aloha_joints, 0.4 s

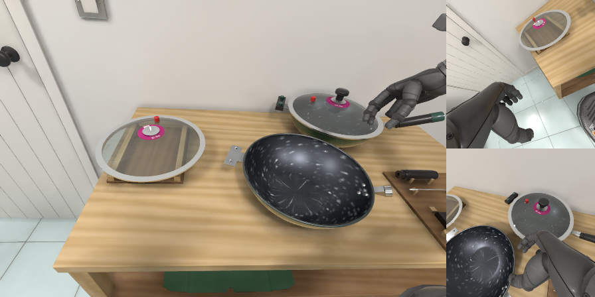R joints 72 102 -42 75 111 -94 24, 327 -604 204, -6 59 -80, 80 -45 -39, 54, tips 15 12 124, 23 81 125, 6 81 125, -10 40 66, -21 39 59. L joints 96 55 -52 113 90 -107 36, 421 238 203, -25 9 -97, -91 33 26, 67, tips 15 -6 124, 21 -88 126, 4 -87 125, -12 -88 122, -27 -87 110. Torso joints 206. Base. Head -30 33. Camera 134 -46 461, 65 -42 -64, -50 -87 6
[1.670, 0.961, -0.905, 1.978, 1.575, -1.861, 0.630, 0.69, 0.015, -0.006, 0.124, 0.021, -0.088, 0.126, 0.004, -0.087, 0.125, -0.012, -0.088, 0.122, -0.027, -0.087, 0.110, 1.250, 1.787, -0.736, 1.314, 1.938, -1.634, 0.426, 0.56, 0.015, 0.012, 0.124, 0.023, 0.081, 0.125, 0.006, 0.081, 0.125, -0.010, 0.040, 0.066, -0.021, 0.039, 0.059, 0.206, 0.000, 0.000, 0.000, -0.524, 0.577]

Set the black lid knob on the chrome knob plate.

[1.670, 0.962, -0.906, 1.979, 1.574, -1.861, 0.630, 0.69, 0.015, -0.006, 0.124, 0.021, -0.088, 0.125, 0.004, -0.088, 0.125, -0.012, -0.087, 0.122, -0.028, -0.090, 0.108, 1.312, 1.987, -0.945, 1.275, 1.952, -1.502, 0.181, 0.56, 0.015, 0.012, 0.124, 0.023, 0.081, 0.125, 0.006, 0.081, 0.125, -0.010, 0.041, 0.066, -0.021, 0.039, 0.059, 0.206, 0.000, 0.000, 0.000, -0.523, 0.578]
